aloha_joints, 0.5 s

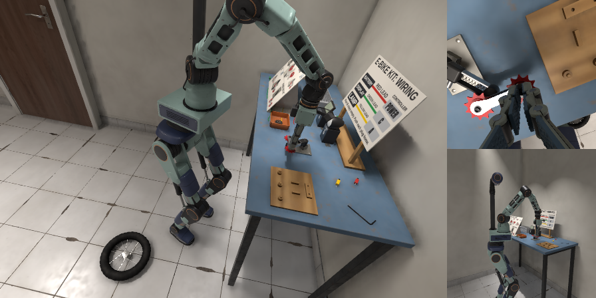R joints 38 37 60 118 -44 50 -145, 447 67 105, 1 -1 -100, 21 -98 1, 6. Torso joints 380. Base. Camera 494 -709 662, -31 68 -66, 86 50 11
[0.662, 0.653, 1.039, 2.053, -0.771, 0.877, -2.530, 0.05, 0.380, 0.000, 0.000, 0.000]

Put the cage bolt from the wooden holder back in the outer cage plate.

[0.463, 0.520, 0.762, 2.056, -0.530, 0.764, -1.539, 0.00, 0.379, 0.000, 0.000, 0.000]
